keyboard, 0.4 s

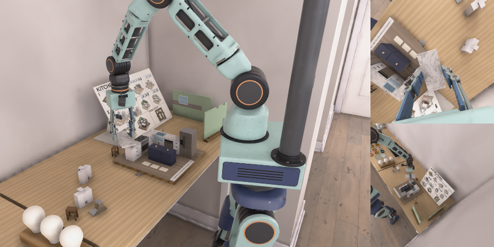R -239 525 1046, -1 100 0, -86 -1 -51, 57. Base. Camera 662, 1 41 91, 100 -1 0

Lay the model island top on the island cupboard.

> d102 f4 w4 q24 x10
